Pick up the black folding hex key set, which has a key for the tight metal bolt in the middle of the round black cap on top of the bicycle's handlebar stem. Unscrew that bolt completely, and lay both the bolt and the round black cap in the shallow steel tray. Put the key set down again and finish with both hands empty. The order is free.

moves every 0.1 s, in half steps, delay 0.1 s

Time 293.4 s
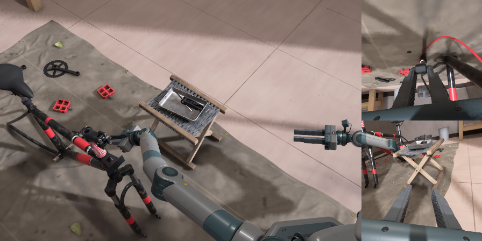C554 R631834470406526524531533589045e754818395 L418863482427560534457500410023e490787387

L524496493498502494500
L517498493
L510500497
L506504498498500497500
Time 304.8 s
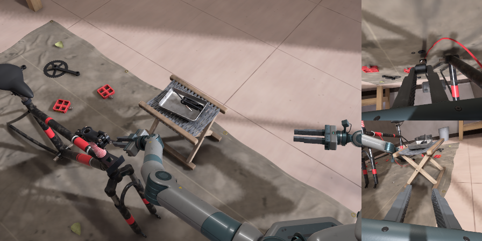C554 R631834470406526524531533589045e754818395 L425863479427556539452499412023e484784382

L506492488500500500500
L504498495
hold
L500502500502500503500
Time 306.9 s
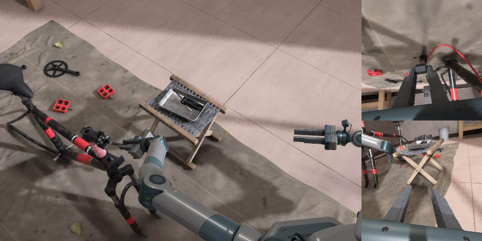C554 R631834470406526524531533589045e754818395 L432863475430560539452500412023e480780377

L526506481e490486485
L537504473500502500500e484480477
L548504468
L554504462500504500500
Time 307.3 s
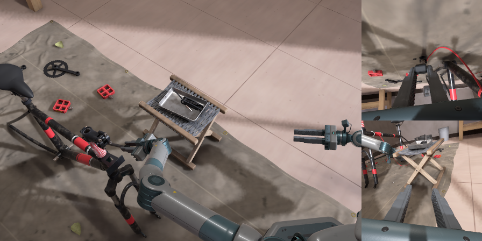C554 R631834470406526524531533589045e754818395 L436864472430560539452500413023e479779375

L555504460
L555504460
L555504460500502500500
L555506460500502500500
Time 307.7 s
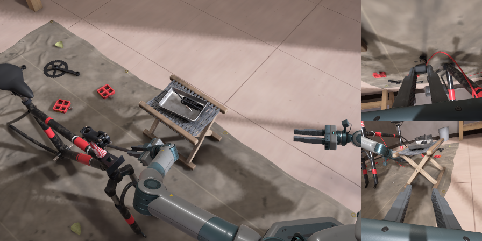C554 R631834470406526524531533589045e754818395 L445864466430560540450500413023e476778371

L555506460
L555506460500502500500
L554504462
L547504466500502500500
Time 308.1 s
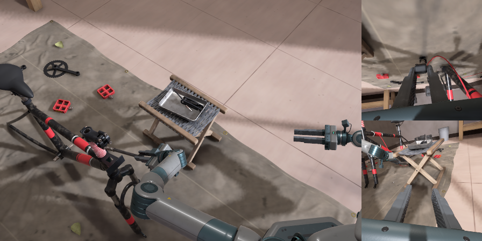C554 R631834470406526524531533589045e754818395 L454864460431559541449500414023e474778367

L537504473500502500500
L523504484
hold
hold
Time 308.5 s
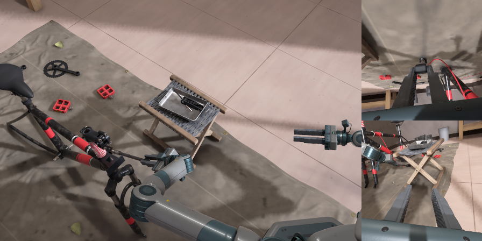C554 R631834470406526524531533589045e754818395 L460864455431560541448500414023e473778365

hold
hold
L505504494499502498500
L511504487
L521504478499504498500
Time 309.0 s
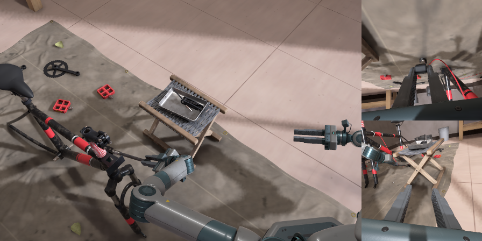C554 R631834470406526524531533589045e754818395 L461864454431560542448500415023e473778365

L530506469499504498500e492490486
L537506459499506498500
L544504451499508498500
L548504446499508498500
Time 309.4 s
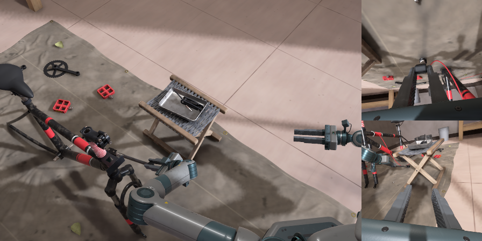C554 R631834470406526524531533589045e754818395 L466864449433560544446500416023e472777363

L552504446499508498500
L557504449
L561504454
L563506457
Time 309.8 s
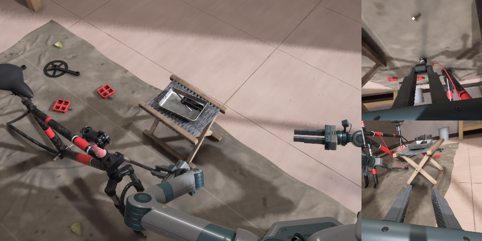C554 R631834470406526524531533589045e754818395 L474864440435560546442500418023e470777358

L564506459
L564506459
L564504459
L565504461e511508522
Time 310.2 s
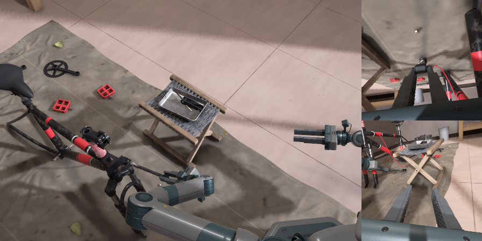C554 R631834470406526524531533589045e754818395 L484864433434560546442500418023e470779359

L565506461e511506526
L565506461e513508528
L563504460
L553506467
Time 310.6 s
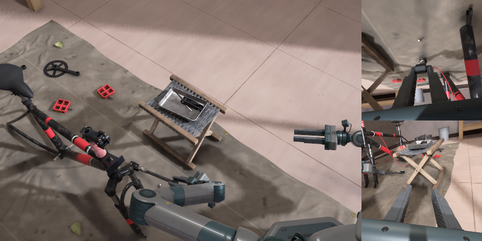C554 R631834470406526524531533589045e754818395 L495864427434560546442500418023e472781363

L539504475
L517494490
L500484500
L492482506
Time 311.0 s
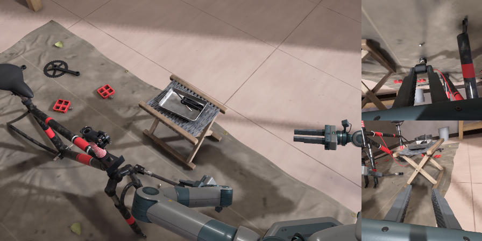C554 R631834470406526524531533589045e754818395 L500863423435560546442500418023e475784367

hold
hold
hold
hold
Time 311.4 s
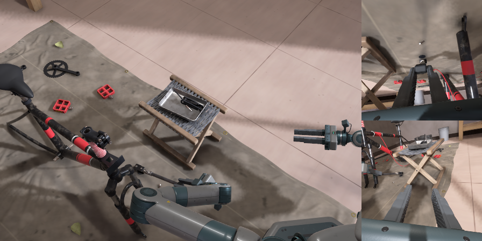C554 R631834470406526524531533589045e754818395 L499861423436562545442500418023e473781365

R500502500
R500494500e502490499 L500494500e502492503
R500478500e502476499 L500478500e502476503
R498458501e503456500 L500458500e501458502
R498442501e504444502 L498442501e500444500
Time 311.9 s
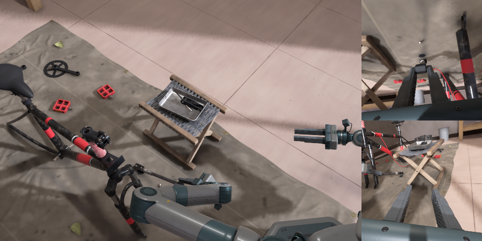C554 R631832470406526524531533589045e754817395 L500859423436562546442500418023e473780365

R498440501e504440502 L498438501e500442500
R500444500e503442500 L498440501502500503500e501444502
R500446500e502444499 L500444500e502446503
R500446500e502442499 L500444500e502444503
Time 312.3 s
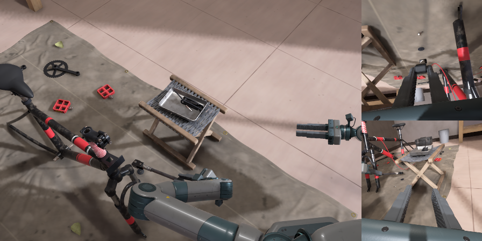C554 R631822470406526524531533589045e755808396 L499849424436561546442500418023e473771364

R498446501e502442499 L500446500502500503500e502442503
R498448501e500444497 L498448501e502442503
R498458501e498450497 L498458501e505448507
R500474500 L498474501
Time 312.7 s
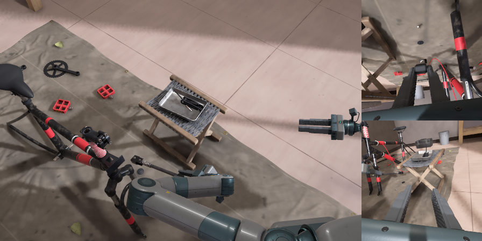C554 R631813470406526524531533589045e755798396 L499840423435561546442500418023e473762365

hold
hold
hold
L495514511503504505500
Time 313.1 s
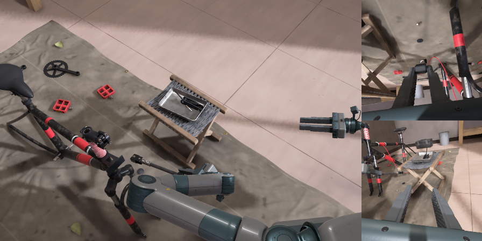C554 R631811470406526524531533589045e754794395 L499838423435561546442500418023e473758365

L490532520505510507500
R498502501 L482560533506516508500
L477578543507520510500
L473592551508522511500
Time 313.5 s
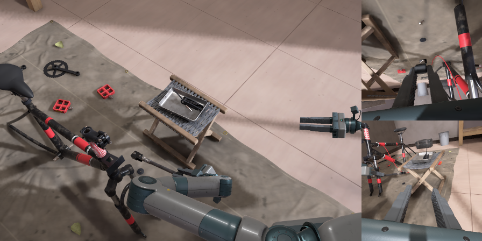C554 R631811470406526524531533589045e754794395 L498843427437558551437500422023e474760365

L471598553508522511500e513552501
L475602545508520511500e516558501
L481604536507514510500
L489594523506510508500
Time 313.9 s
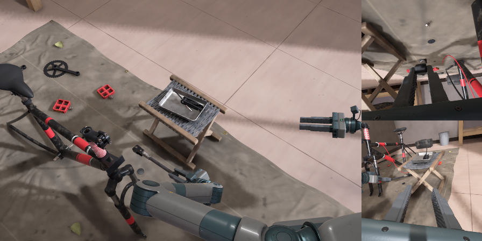C554 R631810470406526524532533589045e754794395 L494858435441553561428500430023e475767365

L495578511
L500556503
L500538500
L501522502
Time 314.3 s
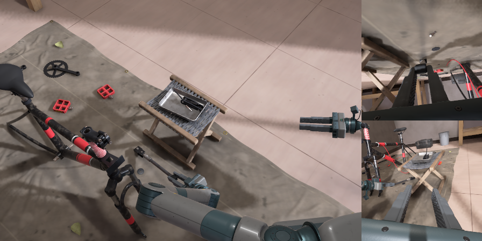C554 R631811470406526524531533589045e754794395 L493870437442551563426499433023e479776367

L500512500
hold
hold
hold
L500504500499500498509
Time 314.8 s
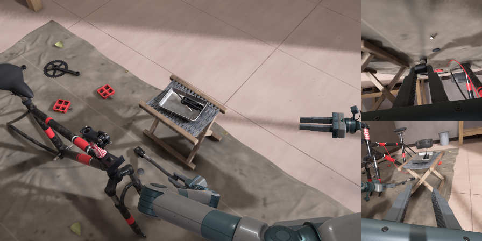C554 R631811470406526524531533589045e754794395 L493872437441549564426499433023e481778368

L500506500
L502518496
L505532494
L509550489500500500500
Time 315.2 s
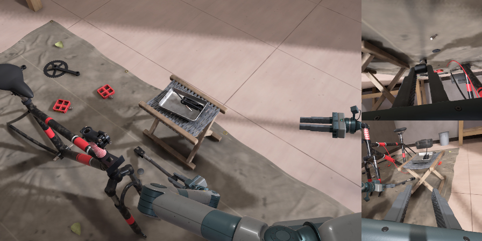C554 R631811470406526524531533589045e754794395 L493873437441550564426499432024e481778368

L512564489
L513574488e528542515
L512576489
L510574490
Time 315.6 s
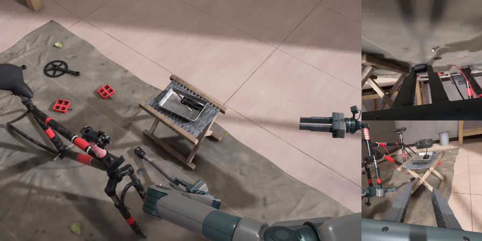C554 R631811470406526524531533589045e754794395 L495882435441549564426499432024e484784369

L507570493
L505560494
L502548496
L502532499
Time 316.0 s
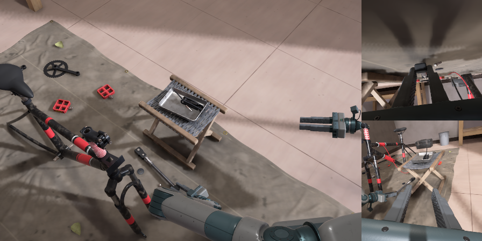C554 R631811470406526524531533589045e754794395 L496892434441549564426499432024e489791370

L502522499498500497520
L500514500
hold
hold
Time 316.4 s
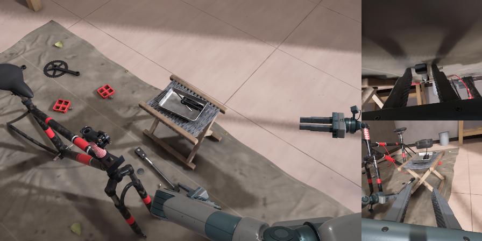C554 R631811470406526524531533589045e754794395 L496895434441550564426500432044e490794370

L500504500500500500500
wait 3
L500482500
L497460502499500498500
L472442515494494492500e459434495
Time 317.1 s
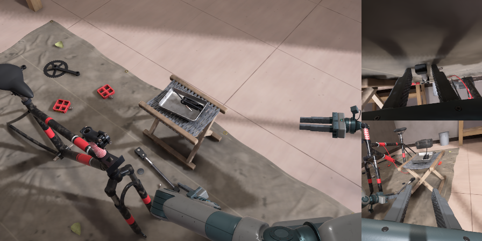C554 R631811470406526524531533589045e754794395 L496895434441550564426500432044e490793370

L444440528487488482500e448412493
L417456545481482474500
L401476551477478467500
L393492557474476464500
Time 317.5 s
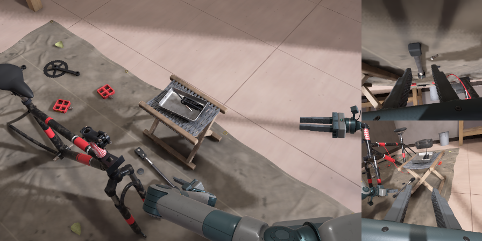C554 R631811470406526524531533589045e754794395 L489885437442557558430501429044e483782369

L391500558474474464500
L391504558474474464500
L394506558474474464500
L395508560474476464500
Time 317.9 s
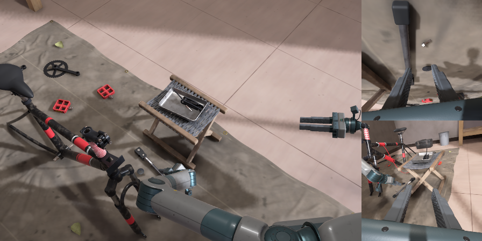C554 R631811470406526524531533589045e754794395 L472884446447575540441502419044e480772370

L400508559477476465500e530504545
L416512551481480470500e536530536
L436520538485484476500
L462528520491490484500
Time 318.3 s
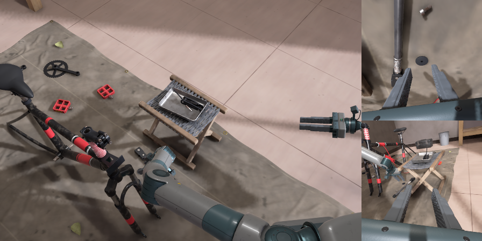C554 R631810470406526524532533589045e754794395 L455885456458588523452500412044e484771377

L481532508
L494526502
hold
L498510501
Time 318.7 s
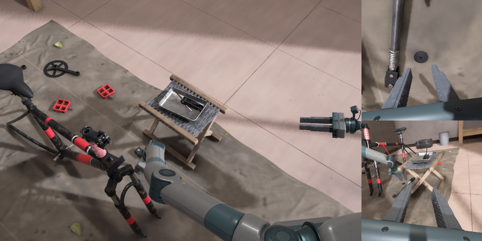C554 R631811470406526524532533589045e754794395 L451889459464591518456500410044e489778380

hold
hold
hold
hold
L502518496495500493497
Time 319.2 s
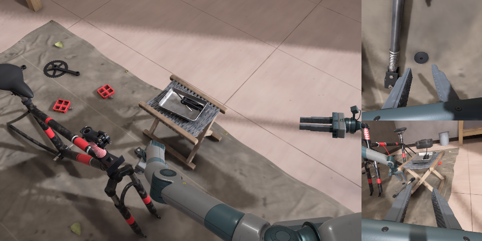C554 R631811470406526524531533589045e754794395 L451889459463591518456500410044e489778381

L506528491495500489500
L506538491495500489500
L505540497
L502536499
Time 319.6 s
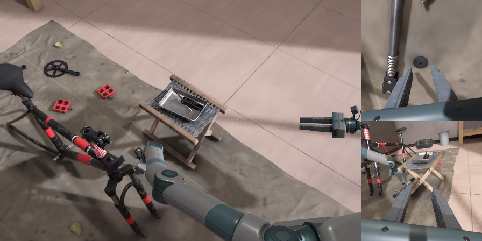C554 R631811470406526524531533589045e754794395 L451893458468593516456500410041e491780381

L500530500
L498522501
hold
L498512501
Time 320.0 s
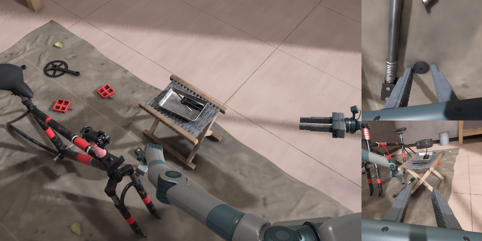C554 R631811470406526524531533589045e754794395 L452897457468594515456500410041e494784382

hold
hold
L498508501500500500497
hold
L498508501500500500497
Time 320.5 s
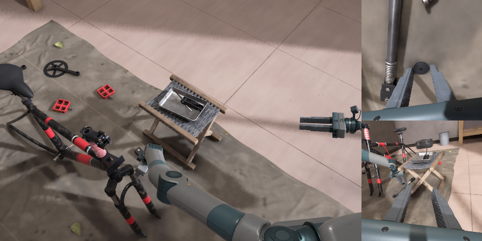C554 R631811470406526524531533589045e754794395 L452897457468594516456500410038e495785383

hold
L498508501500500500497
hold
L500508500500500500497
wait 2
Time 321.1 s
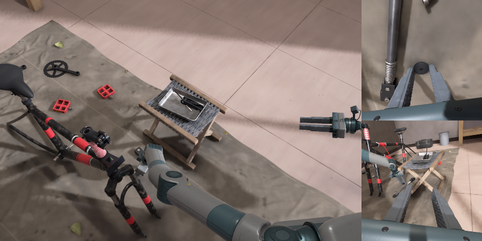C554 R631811470406526524531533589045e754794395 L452897458468594515456500410034e495785383

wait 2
L500506500
hold
L500504500
L500502500
L498498501
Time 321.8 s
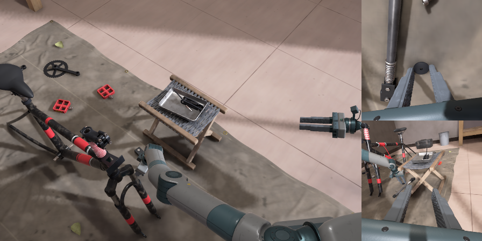C554 R631811470406526524531533589045e754794395 L452897457468593516456500410034e494785382

L498492501
L498488501
hold
hold
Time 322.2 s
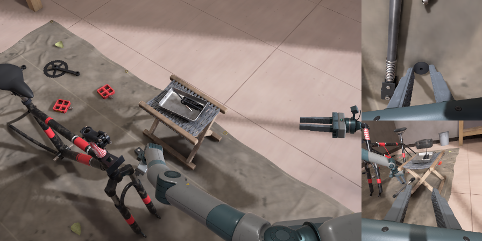C554 R631810470406526524531533589045e754794395 L451895457468593516456500410034e493783382

L500502500
hold
hold
hold
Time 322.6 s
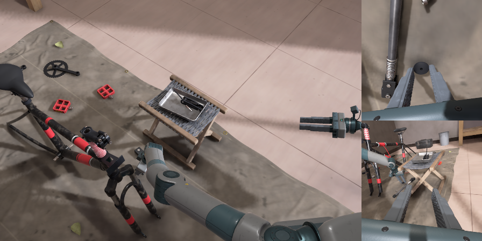C554 R631811470406526524531533589045e754794395 L452894457468593516456500410034e492783381

L504494502
L510482503
L517466503
L523450501
L534432500e457428481
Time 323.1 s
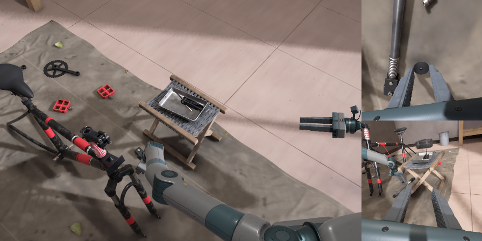C554 R631811470406526524531533589045e754794395 L453891458468593516456500410034e490780381

L539412499
L544400500499502498500
L542394500
L537392503497504500500
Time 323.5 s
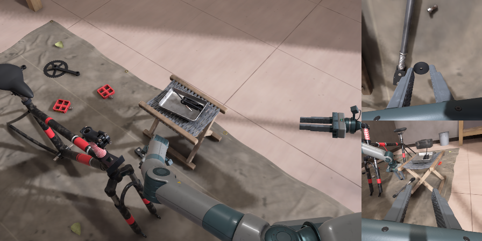C554 R631811470406526524531533589045e754794395 L459878458468593516456500410034e483769377

L531388505
L527388507497504500500
L523386508499506498500e477436482
L520386508500506500500e480436482
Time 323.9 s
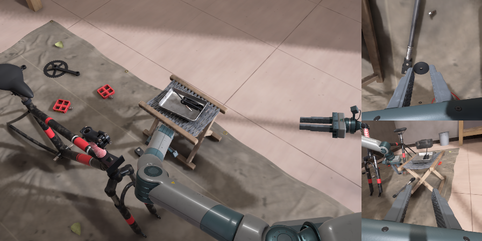C554 R631811470406526524531533589045e754794395 L464860458468593516454500411034e478758373

L519386509498506501500
L520386510498506501500
L519388513497506500500
L520388518497508500500
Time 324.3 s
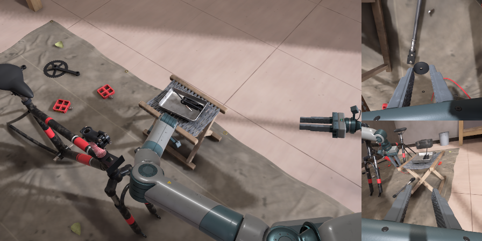C554 R631810470406526524531533589045e754794395 L467841459468593517451499413034e475749370

L520390525498508501500
L527396537498508501500e510450515
L530404549498508501500e520452532
L536420568498510501500e534460554
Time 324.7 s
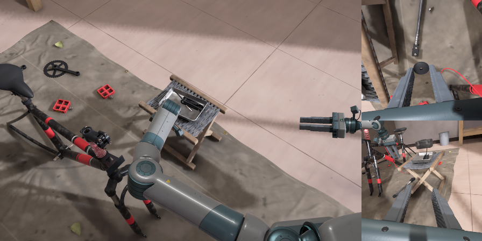C554 R631811470406526524531533589045e754794395 L471823463468593518448499415034e475742370

L542436583498510501500e546466568
L544458596498510501500
L547478604498510501500
L546492609500510500500
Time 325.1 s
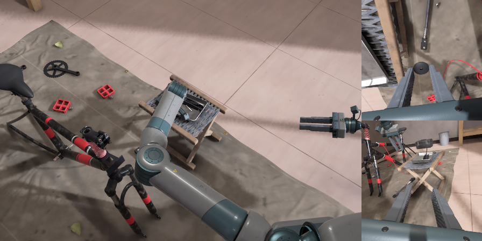C554 R631810470406526524531533589045e754794395 L478811475469593519443498418034e481736380

L548504611500508500500
L548512611501508502500
L548520611501508502500
L545532608501508502500
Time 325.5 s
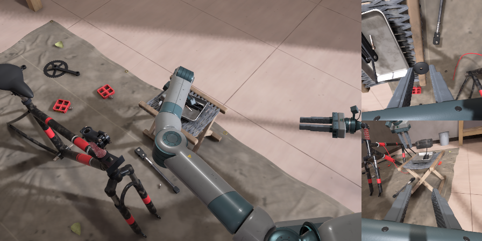C554 R631811470406526524532533589045e754794395 L485809492470593519439497421034e495738395

L539544600501508502500
L528554571
L516560540
L503554515
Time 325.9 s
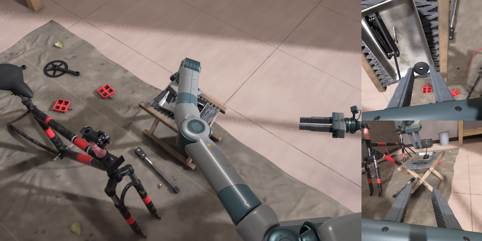C554 R631811471406526524532533589045e754794395 L492814507471593520436497423034e514744410

L499542506
L500526503
L498514501
L498508501
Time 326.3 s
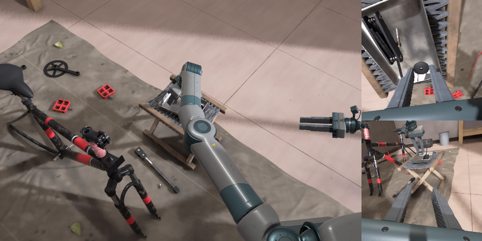C554 R631811470406526524531533589045e754794395 L493821509470593521436497424034e517748411

hold
L498506501
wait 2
L498516501
L498526501501500502500
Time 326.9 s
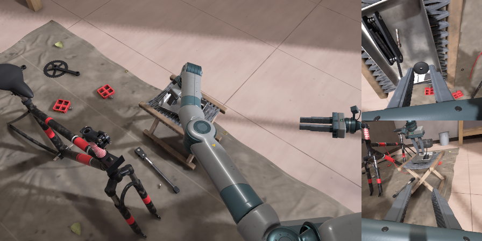C554 R631811470406526524531533589045e754794395 L493822509470593521436497424034e517749411

L500536503
L500538503
L498534501
L500528500
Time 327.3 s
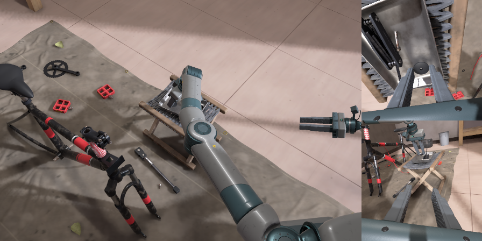C554 R631811470406526524531533589045e754794395 L493826509469593522436497424034e518751411

L500520500
L501516502500500500507
Le504492502
hold
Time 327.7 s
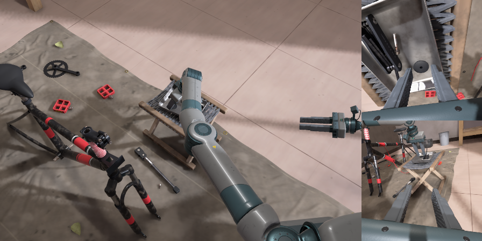C554 R631811470406526524531533589045e754794395 L493829509469593522436497424041e518753411

L498504501
hold
hold
hold
L498484501
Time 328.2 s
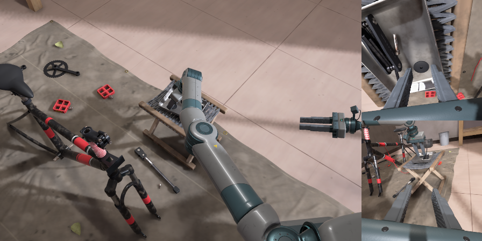C554 R631811470406526524531533589045e754794395 L493829509469593522436497424041e519752412

L500462500
L500428497
L501404492
L505392479
